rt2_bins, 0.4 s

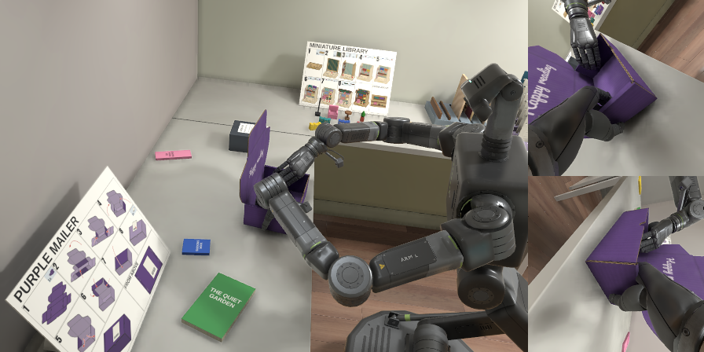R 614 -128 809, 67 2 -74, -2 100 0, 5, tips 16 44 124, 21 63 124, 4 65 124, -13 64 122, -27 66 109. L 596 106 804, 18 3 -98, -5 100 2, 24, tips 15 -35 124, 21 -74 125, 4 -73 125, -12 -71 121, -27 -72 109. Base. Camera 367 1104 1658, 20 -81 -56, -95 -30 9

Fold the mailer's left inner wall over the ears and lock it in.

0 128 128 128 128 128 128 255 128 128 128 128 128 128 128 128 128 128 128 128 128 128 128 128 124 130 159 140 136 226 128 130 129 128 126 128 128 126 129 128 127 129 128 128 128 128 128 128
